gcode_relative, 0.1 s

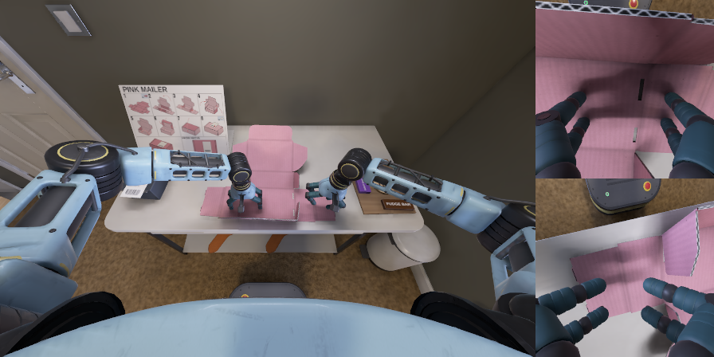R 422 -188 58, 0 18 -98, 21 96 18, 36, tips 19 -26 111, 19 26 111, -19 26 111, -19 -26 110. L 442 83 16, 1 0 -100, -1 100 0, 94, tips 18 56 131, 19 -54 131, -19 -54 132, -19 56 131. Base. Head 0 55. Camera 123 -1 637, 57 0 -82, 0 -100 0

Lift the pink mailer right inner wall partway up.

T1 G91 G1 X0.3 Y-8.9 Z-13.7 A-0.4 B-0.4 C1.7 S36.0
T2 G91 G1 X0.0 Y0.0 Z0.0 A0.0 B0.0 C0.0 S95.6
